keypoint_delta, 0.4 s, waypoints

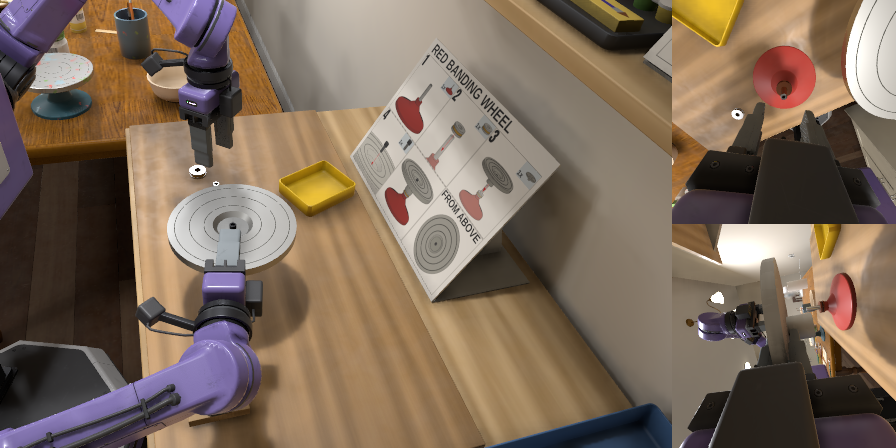R -98 566 576, -7 -1 100, -1 100 1, 16. L -151 550 776, 0 100 0, -39 0 -92, 50. Camera 1551, 6 67 74, 100 -8 0

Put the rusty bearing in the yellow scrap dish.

R499498499500512500501480500 L498605501499500499500500499
